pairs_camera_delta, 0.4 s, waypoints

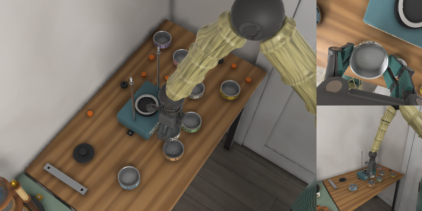R 42 86 1526, -1 51 86, 49 -74 45, 79. Camera 1458, 0 -52 -86

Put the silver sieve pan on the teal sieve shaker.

position x=-41 y=-77 z=+40 rotation rx=+0.3 ry=+3.1 rz=+4.5 grip=-10
